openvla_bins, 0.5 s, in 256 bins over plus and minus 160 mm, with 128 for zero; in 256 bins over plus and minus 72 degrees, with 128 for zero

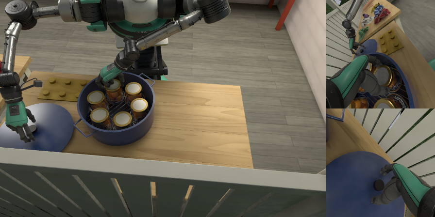R -545 86 933, -2 59 81, 22 79 -57, 78, tips 15 1 124, 23 93 125, 6 94 126, -10 40 66, -22 39 59. L -226 -106 998, -2 60 80, 99 -8 8, 67, tips 15 -4 124, 24 -86 126, 7 -87 125, -10 -43 56, -22 -41 51. Base. Camera 854, 2 -59 -81

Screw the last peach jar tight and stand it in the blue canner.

128 128 128 128 128 128 96 128 140 128 128 113 128 128 114 128 128 128 128 128 128 128 128 128 128 128 128 128 211 128 139 128 128 119 128 128 119 128 128 128 129 128 129 129 128 128 128
